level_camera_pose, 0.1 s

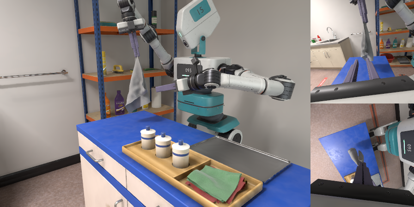R -94 32 1188, 20 98 -5, 97 -19 17, 2. L 25 181 1021, -73 25 64, 66 0 75, 30. Base. Camera 404, 0 24 97, 100 1 0
R476508547520598495597481517002 L506545505427525564566500575030 B500500500

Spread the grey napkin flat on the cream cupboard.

R476508547520598495597481517000
